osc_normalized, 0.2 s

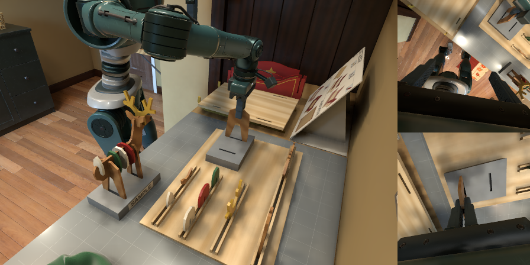R 455 -217 136, -1 1 -100, -38 -93 -1, 6. L 284 -51 374, 0 0 -100, 0 -100 0, 110. Base. Camera 373 -945 543, -5 83 -56, 100 8 2

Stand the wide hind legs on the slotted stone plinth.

[0.000, 0.000, -0.028, 0.000, 0.000, 0.000, 1.00, 0.000, 0.000, 0.000, 0.000, 0.000, 0.000, -1.00, 0.000, 0.000, 0.000]
